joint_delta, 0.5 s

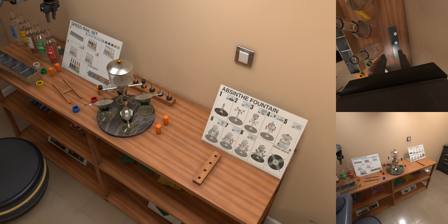R joints 4 68 27 13 87 82, 715 4 245, -2 22 -98, 100 6 0, 36. Torso joints 582. Base. Camera -399 -1665 1290, 58 41 -71, 57 -82 0

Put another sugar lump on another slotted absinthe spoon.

R486589465502445487500 B500500500
